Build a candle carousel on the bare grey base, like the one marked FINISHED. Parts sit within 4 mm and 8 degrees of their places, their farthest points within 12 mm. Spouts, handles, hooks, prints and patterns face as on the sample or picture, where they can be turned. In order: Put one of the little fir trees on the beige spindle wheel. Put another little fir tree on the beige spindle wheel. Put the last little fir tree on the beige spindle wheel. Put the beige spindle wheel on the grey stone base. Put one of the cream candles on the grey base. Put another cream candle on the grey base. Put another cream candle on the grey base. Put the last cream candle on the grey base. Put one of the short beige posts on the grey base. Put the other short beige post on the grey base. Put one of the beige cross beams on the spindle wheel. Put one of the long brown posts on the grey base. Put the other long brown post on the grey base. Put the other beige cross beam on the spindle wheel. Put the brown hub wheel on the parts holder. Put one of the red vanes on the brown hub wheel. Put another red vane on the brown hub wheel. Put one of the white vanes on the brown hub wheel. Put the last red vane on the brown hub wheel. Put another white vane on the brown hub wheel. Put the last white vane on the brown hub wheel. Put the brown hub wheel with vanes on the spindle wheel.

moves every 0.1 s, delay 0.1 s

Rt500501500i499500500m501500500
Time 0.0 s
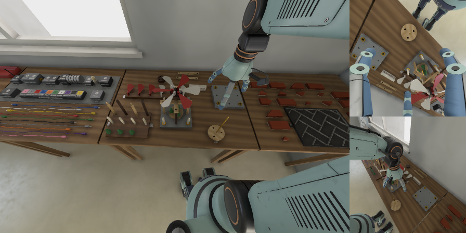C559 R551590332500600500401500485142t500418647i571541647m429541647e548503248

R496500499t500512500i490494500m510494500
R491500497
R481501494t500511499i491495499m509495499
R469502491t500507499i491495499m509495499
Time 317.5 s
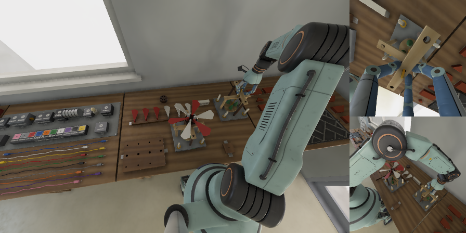C559 R607641378493599493599508514024t500475647i512511644m485511645e578537312

R500502498
R500503498
hold
hold
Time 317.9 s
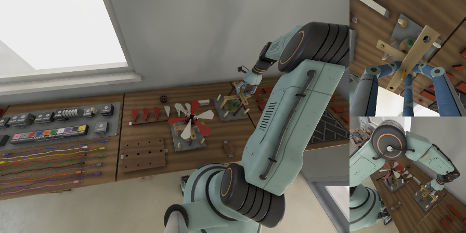C559 R607642377493599493599508514024t500475647i513511644m486511644e578537312

hold
R500502500
R500503500
R500503500
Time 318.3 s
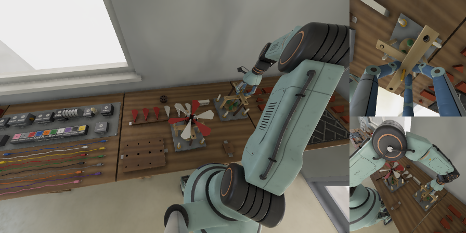C559 R607643377493599493599508514024t500475647i513511644m486511644e578538312

R500503499
R500503499
R501503500
hold
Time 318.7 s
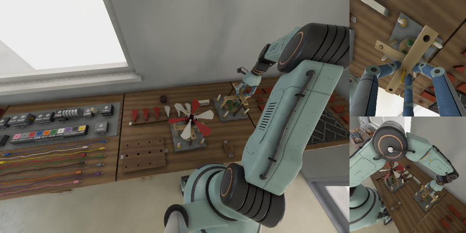C559 R607644377493599493599508514024t500475647i513511644m486511644e578538313

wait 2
R500500501
hold
R499501502
R499501502
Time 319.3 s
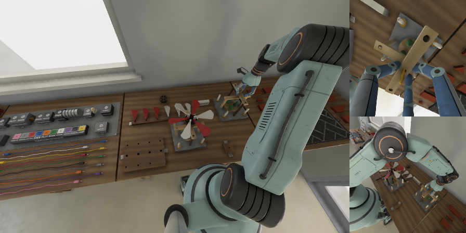C559 R607644377493599493599508514024t500475647i513511644m486511644e578538313

hold
R500500501
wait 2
Rt500505499i499497500m501498500
Rt500502500i500499500m500499500
Rt500499500i501501500m499500500
Rt500497500i503502500m497501500
Rt500495499i505502500m495502500
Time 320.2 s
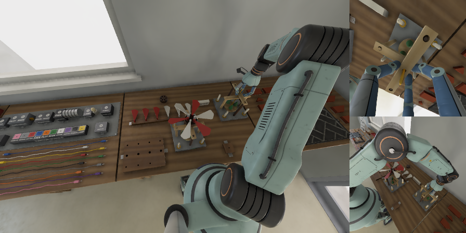C559 R607645378493599493599508514026t500473648i513512645m485511645e578539313

hold
Rt500499499i504502500m496502500
Rt500501500i506502501m496502501
R500499500i506501501m495501501
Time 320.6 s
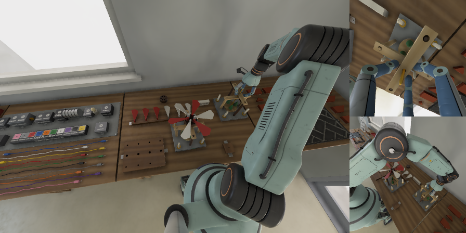C559 R607645378493599493599508514035t500469647i517513645m481513645e578539313

R500495500501500499500i506501501m496501501
R500490500502500498500i504500501m497500501
R499485499503500497500
R496484498504500496500
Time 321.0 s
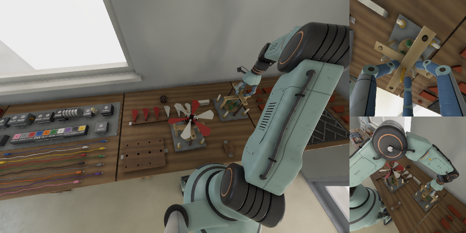C559 R607642378494600494599507515041t500471647i524514646m476514646e577537312

R490489497504501496500
R485496497503501497500
R489502498502500498500
R494507499
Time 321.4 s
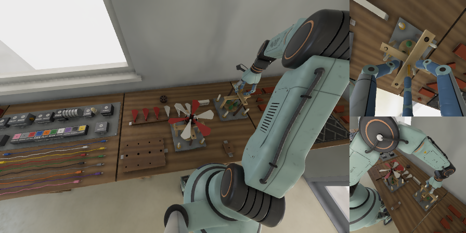C559 R603638377500600500599500514041t500471647i525514646m476514646e572530307

R498510500
R500511500
R500512500
R500513500m499501501
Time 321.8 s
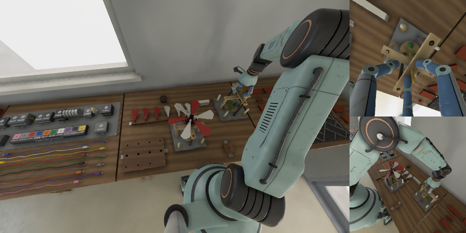C559 R602641377500600501599499514041t500471647i524514646m475513646e572531309

R500516500
R500518499i500502502
R500518499i500503502m498503503
R499518499m498504504
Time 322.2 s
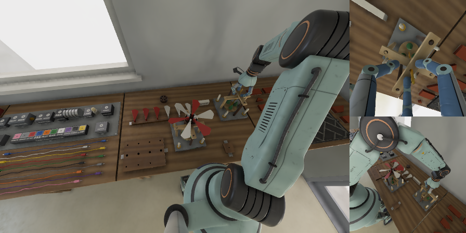C559 R602642378502600502599498514040t500471647i526512645m476512644e573531310

Ri499504503m498505505
Rm497505505
R500513499i499505504m497506506
R500507500
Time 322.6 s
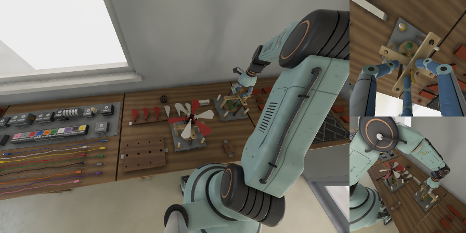C559 R602642378502600502599497515041t500471647i526513645m477512645e573531309

R500502500i499505503m495506505
R500497499
R500494499i499503501m494505503
R500493500i500499499m495503501
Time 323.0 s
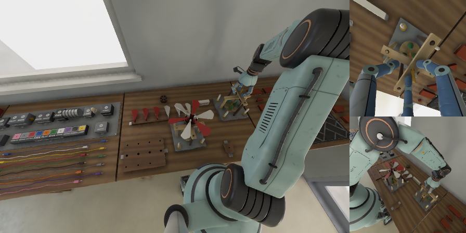C559 R602640377501600500599499514045t500471647i525518649m474517649e572530308

Ri500497498m501498498
Rm503496497
hold
hold
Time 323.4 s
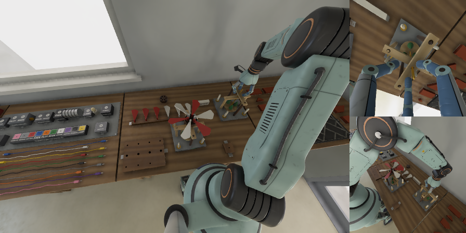C559 R602639377500600501599500514043t500471647i525515647m474516648e572530307

R500494500t500495500i505502500m496502499
R500487500t500483500i515508500m485508500
R500481499t500476500i521512500m479512500
R499480499
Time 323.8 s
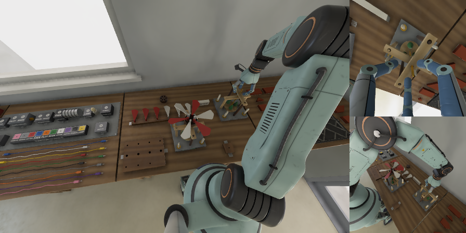C559 R602636377500600501599500514053t500465647i529517647m471517647e572529306

R495486501
R489496502500499500500
R477505504500497500500
R465510506499495500500
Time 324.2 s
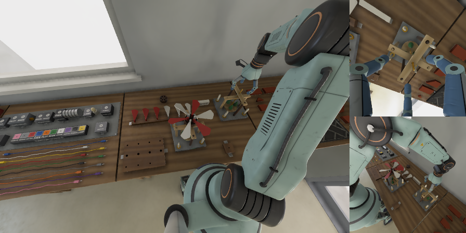C559 R598631378500600501599499515091t500446647i546527647m454527647e569526305

R455514507499492500500
R449516508500490500500
R446517509500488500500
R446518509500486501500
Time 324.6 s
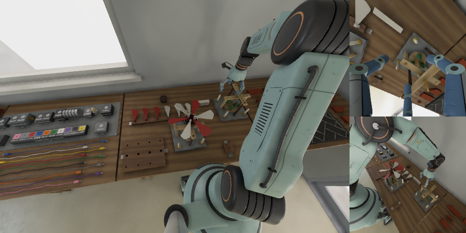C559 R578637381501600500596499528091t500446647i546527647m454527647e560528308

R447518508500485501500
R448517508500485500500
R447517508500483500500
R448518509501483501500
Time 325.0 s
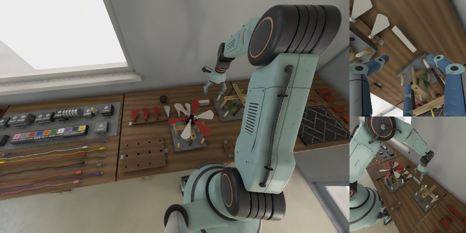C559 R558643384501600500589499546091t500446647i546527647m454527647e552530312

R447518509501482501500
R447518508500482500500
R447518507500482500500
R447519508500482501500
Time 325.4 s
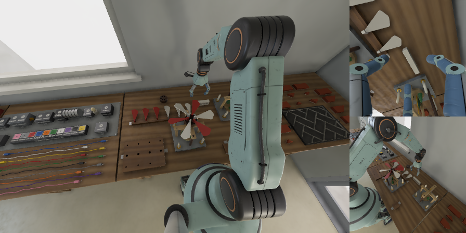C559 R532652388501600500571499570092t500446647i546527647m454527647e539538318

R448520509500483501500
R449520510500484501500
R449520510500485500500
R448521511501485500500
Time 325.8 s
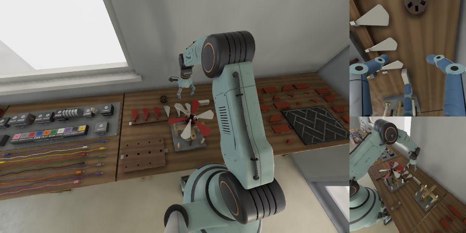C559 R509661392500600500551500586092t500446647i546527647m454527647e527549323

R448522511501487501500
R449521511500489501500
R455519510500491501500
R461517509501493501500
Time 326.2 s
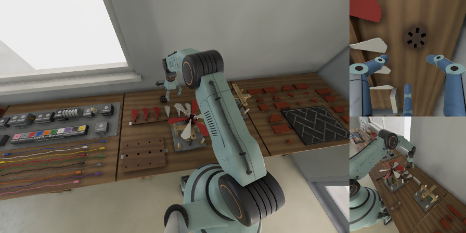C559 R490669396501600500536500593092t500446647i546527647m454527647e518561326

R473513506501496500500
R484509504500498500500
R493504502
R498502501
